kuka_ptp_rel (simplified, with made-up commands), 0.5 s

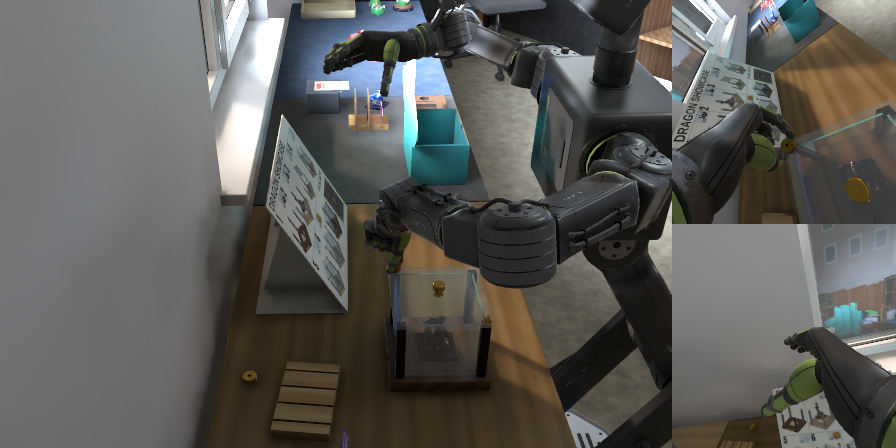R joints 95 59 -68 139 -140 67 -56, 455 -92 1277, 50 72 -47, 86 -36 35, 96, tips 15 -12 123, 21 106 124, 4 106 125, -13 107 122, -28 104 102. L joints 102 46 -114 117 103 -37 -19, 389 76 975, 0 0 -100, -16 99 0, 3, tips 3 -35 124, 27 -60 125, 7 -45 69, -9 -41 62, -21 -41 56. Torso joints 459. Camera 480 1144 1754, 1 -84 -54, -100 0 -2

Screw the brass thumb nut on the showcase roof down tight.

R: PTP_REL {A1 0.03, A2 -0.01, A3 0.01, A4 0.05, A5 0.01, A6 0.05, A7 0.02}
L: PTP_REL {A1 0.02, A2 0.03, A3 -0.01, A4 0.06, A5 -0.04, A6 0.01, A7 0.04}
L: GRIP(11.1)
L: SET_thumb({thumb_x -4.5, thumb_y 20.7, thumb_z 3.0})
L: SET_index({index_x 2.8, index_y -19.2, index_z 4.1})
